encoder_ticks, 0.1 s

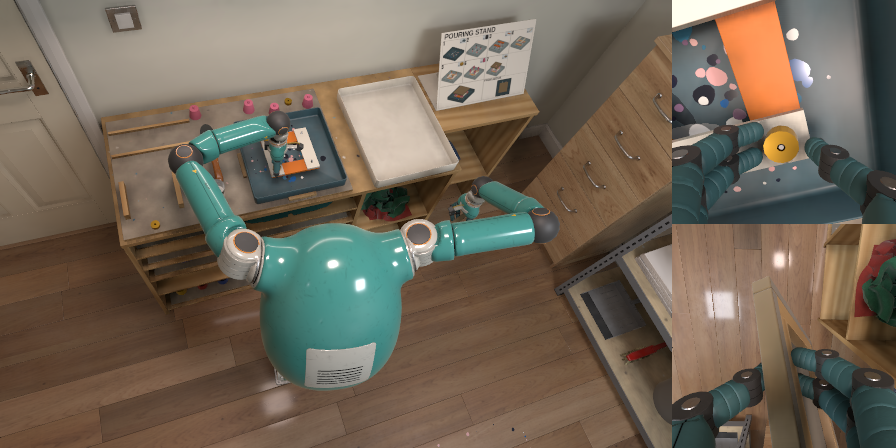R joints 106 118 -123 114 93 -51 -3, 302 -528 -14, 1 0 -100, 96 27 1, 8, tips 0 -14 144, 12 13 146, -12 11 145. L joints 99 53 -73 99 -91 87 -118, 501 114 72, -1 0 -100, -99 11 1, 33, tips 0 25 146, 12 -24 147, -12 -25 147. Torso joints 423. Base. Camera -428 199 1476, 44 -17 -88, -12 -98 13
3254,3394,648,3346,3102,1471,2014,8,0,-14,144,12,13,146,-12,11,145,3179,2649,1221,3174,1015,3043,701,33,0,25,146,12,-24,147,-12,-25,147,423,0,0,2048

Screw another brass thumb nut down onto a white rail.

3254,3396,649,3348,3099,1471,2017,0,0,6,135,12,-4,138,-12,-2,139,3183,2654,1225,3178,1020,3047,701,33,0,26,146,12,-25,146,-12,-25,147,423,0,0,2048
